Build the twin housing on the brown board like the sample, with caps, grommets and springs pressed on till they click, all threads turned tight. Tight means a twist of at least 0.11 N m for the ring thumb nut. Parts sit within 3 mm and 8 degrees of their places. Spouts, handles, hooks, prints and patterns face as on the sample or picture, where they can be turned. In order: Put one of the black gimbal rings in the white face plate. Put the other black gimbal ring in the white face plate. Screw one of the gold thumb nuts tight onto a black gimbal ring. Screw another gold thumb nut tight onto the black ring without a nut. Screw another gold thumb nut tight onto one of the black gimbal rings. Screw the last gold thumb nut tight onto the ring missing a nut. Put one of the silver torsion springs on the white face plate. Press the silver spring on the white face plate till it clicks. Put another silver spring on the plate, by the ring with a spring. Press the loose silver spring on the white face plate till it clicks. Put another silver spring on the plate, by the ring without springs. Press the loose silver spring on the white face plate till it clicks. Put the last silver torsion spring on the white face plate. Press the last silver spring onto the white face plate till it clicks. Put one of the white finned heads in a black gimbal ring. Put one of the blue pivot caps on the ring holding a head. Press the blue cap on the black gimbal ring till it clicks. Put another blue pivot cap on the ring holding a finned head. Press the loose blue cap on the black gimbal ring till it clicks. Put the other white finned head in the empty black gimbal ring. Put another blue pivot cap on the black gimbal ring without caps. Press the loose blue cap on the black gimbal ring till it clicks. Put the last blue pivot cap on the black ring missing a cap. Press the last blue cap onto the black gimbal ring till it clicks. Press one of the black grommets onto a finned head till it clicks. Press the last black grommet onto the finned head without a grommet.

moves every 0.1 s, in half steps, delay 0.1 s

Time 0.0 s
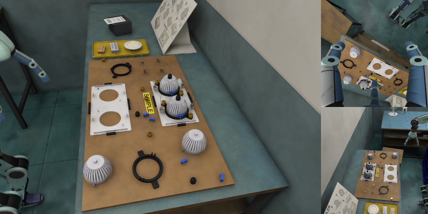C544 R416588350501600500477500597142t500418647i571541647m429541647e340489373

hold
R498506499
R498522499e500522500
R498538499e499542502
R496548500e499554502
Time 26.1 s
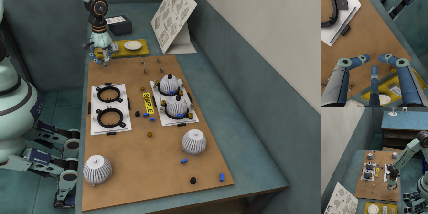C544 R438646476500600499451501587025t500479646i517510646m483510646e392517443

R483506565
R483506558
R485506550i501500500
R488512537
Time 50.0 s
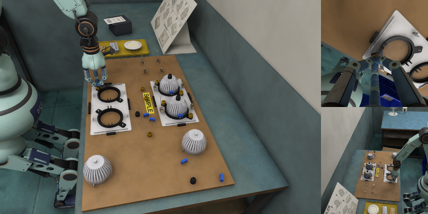C544 R438649439500600500551500414000t500494648i507504647m495504648e391514431

R500502500500382500500t500504497i495498497m505496496
R500502500502382501500t500504497i495498497m505496496
R500500500502382501500
R500500500502382501500i494497497m506496497
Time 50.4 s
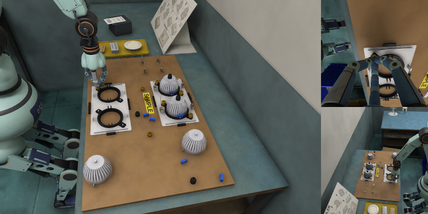C544 R438649439500600500599500485000t500493647i507504647m494505647e391514431

R500500500500382500500
R500500500500380500500
R500500500502382501500
R500500500502382501500
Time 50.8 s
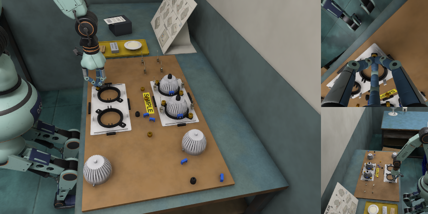C544 R438649439500600500574500568000t500493647i507504647m494504648e391514431

R500500500500380500500
R500500500500382500500
R500500500500382500500
R500500500502382501500
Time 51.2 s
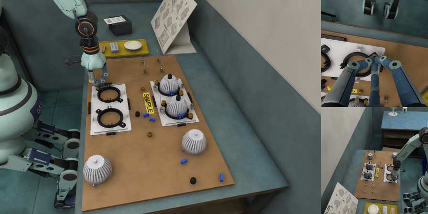C544 R438649439500600500504500600000t500493647i507504647m494504648e391514431

R500500500502382501500m506497497
R500500500500382500500i495497497
R500500500500382500500
R500500500500380500500
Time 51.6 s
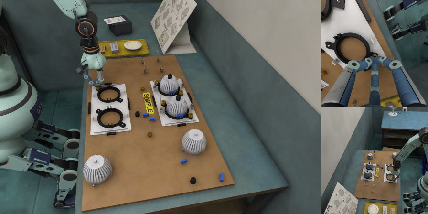C544 R438649439500600500425500566000t500493647i507504647m494505648e391514431

R500502500502388501500
R500510500502430501500
R501518498501484498500
R501516498498546499500m505497497
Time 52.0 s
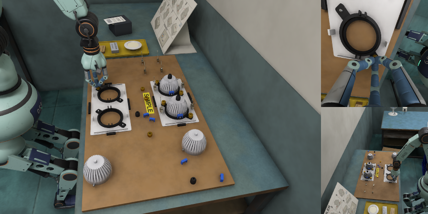C544 R438650439500600500400500508000t500493647i508504647m495504647e391515431

R501514498500596500500t500507496i491496495m508495495
R501514498500616500500
R500514500497620501500t500509496i490495495m509494495
R500514500499622502500t500509496i489494495m511493495
